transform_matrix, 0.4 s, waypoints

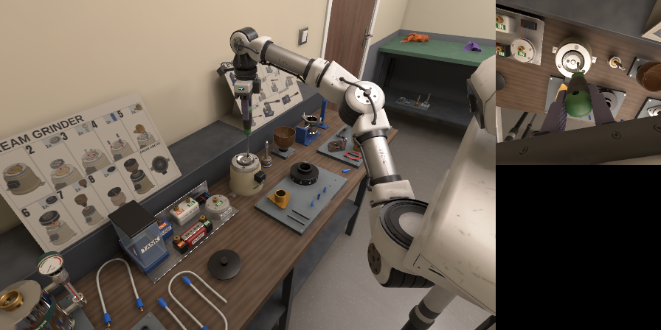R 796 -178 286, -1 0 -100, 45 -89 -1, 31. Base. Camera 262 440 697, 52 -60 -61, -76 -64 -2
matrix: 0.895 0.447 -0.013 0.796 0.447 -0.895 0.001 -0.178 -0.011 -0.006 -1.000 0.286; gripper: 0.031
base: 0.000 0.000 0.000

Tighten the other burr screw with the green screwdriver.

matrix: 0.899 0.438 -0.017 0.796 0.438 -0.899 0.003 -0.178 -0.014 -0.010 -1.000 0.290; gripper: 0.022
base: -0.001 0.000 0.000
